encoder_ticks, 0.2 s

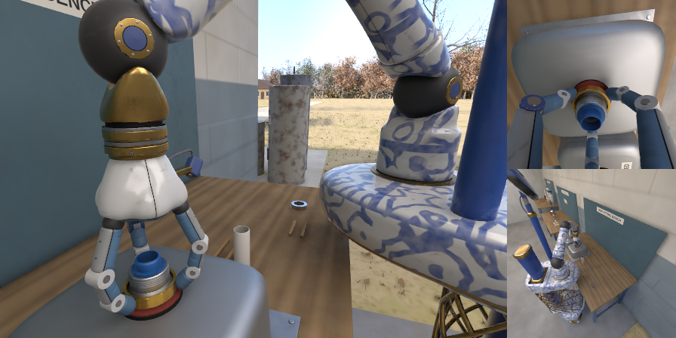R joints -71 44 8 87 -7 49 -90, 181 516 143, 0 1 -100, -99 15 1, 52, tips 0 -33 146, 28 16 146, -31 20 146. Torso joints 578. Base. Camera -90 616 349, 69 -67 -27, -70 -72 0
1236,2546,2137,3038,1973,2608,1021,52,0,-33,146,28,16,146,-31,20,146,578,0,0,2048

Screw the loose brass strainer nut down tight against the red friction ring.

1188,2546,2064,3033,2037,2612,1305,37,0,-18,141,8,4,138,-13,7,139,578,0,0,2048
